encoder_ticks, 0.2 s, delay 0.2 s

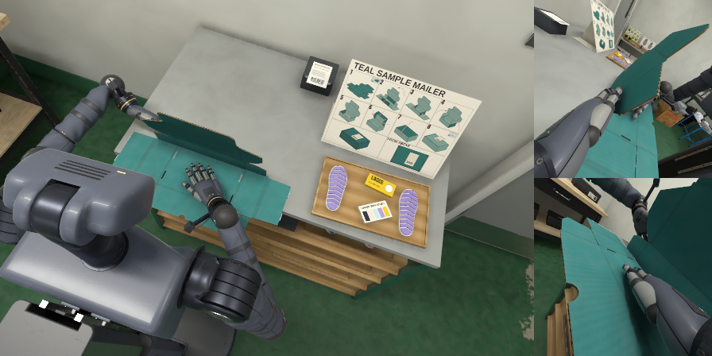R joints -2 22 -37 127 18 -56 -1, 380 -5 779, 21 21 -96, 65 70 30, 30, tips 56 104 74, 27 143 97, 4 154 101, -17 145 98, -40 123 85. L joints 37 37 -28 78 114 -102 -5, 434 181 906, -81 -41 -41, -49 87 10, 30, tips 54 -104 75, 27 -144 95, 5 -154 102, -18 -145 97, -40 -122 86. Torso joints 653. Base. Camera -39 -268 1856, 46 7 -88, 32 -94 10
2023,2303,1624,3496,2251,1405,2038,30,56,104,74,27,143,97,4,154,101,-17,145,98,-40,123,85,2466,2468,1730,2933,3342,890,1988,30,54,-104,75,27,-144,95,5,-154,102,-18,-145,97,-40,-122,86,653,0,0,2048

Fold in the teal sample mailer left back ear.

2039,2297,1615,3479,2258,1359,2039,15,56,104,74,26,138,103,6,139,115,-15,138,105,-40,123,85,2367,2539,1766,3134,3234,994,1858,28,51,-105,75,26,-143,97,5,-153,103,-17,-145,98,-40,-123,86,652,0,0,2048
